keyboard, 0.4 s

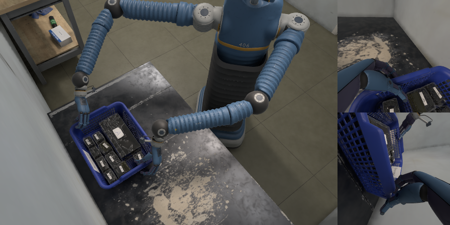R -484 1314 753, -43 79 -44, 57 -14 -81, 49, tips 15 10 144, 23 73 142, 6 74 142, -10 74 137. L -136 1319 509, -71 69 -15, -53 -37 76, 48, tips 15 -10 144, 23 -72 142, 6 -73 142, -10 -74 137. Camera 1426, 0 85 53, 100 0 0

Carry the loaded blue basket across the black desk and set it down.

R> a1 f5 x8 thumb 0 7 1 index 0 -3 0 middle 0 -1 0 ring 0 -2 0 L> a2 f6 x33 thumb 1 -25 1 index -1 12 -3 middle 0 5 -2 ring 0 5 0
